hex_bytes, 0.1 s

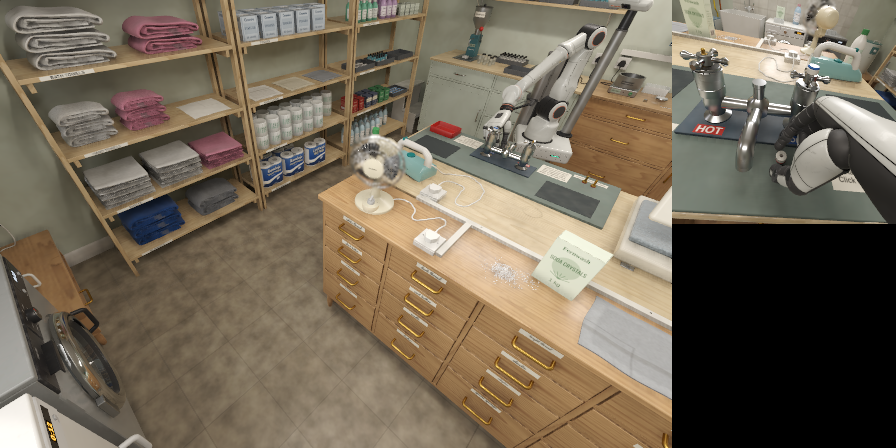R 897 767 1500, 18 91 -37, -86 -4 -50, 11, tips 22 43 176, 31 89 178, 1 62 106, -14 58 94, -30 56 84. Base. Camera 1662, 2 66 75, 100 -2 0

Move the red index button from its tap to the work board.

7EC7FA7F8800800800EA48008008008008008008008008007F07F7803800800800800800800
